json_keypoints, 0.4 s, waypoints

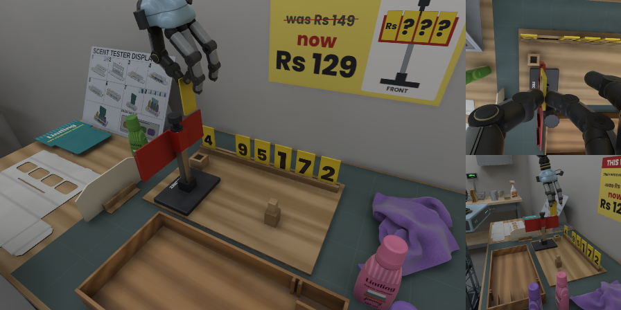R 627 5 1147, 15 -3 -99, 20 -98 6, 0, tips 0 -11 175, 30 63 178, 0 11 175, -30 63 178. Camera 262 -505 1349, 58 58 -57, 68 -73 -5
{"arm": {"points": [608.8, 9.0, 1265.4, 624.9, 15.1, 1146.2, 628.9, -4.4, 1147.4], "thumb": [0.0, -10.8, 175.1], "index": [30.3, 62.8, 178.4], "middle": [0.0, 11.1, 175.4], "ring": [-30.3, 62.5, 178.0]}}

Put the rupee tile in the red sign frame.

{"arm": {"points": [609.2, 6.9, 1254.9, 625.5, 13.1, 1135.7, 629.5, -6.5, 1137.0], "thumb": [0.0, -2.5, 171.4], "index": [30.3, 63.3, 178.3], "middle": [0.0, -0.3, 170.4], "ring": [-30.3, 62.8, 177.8]}}
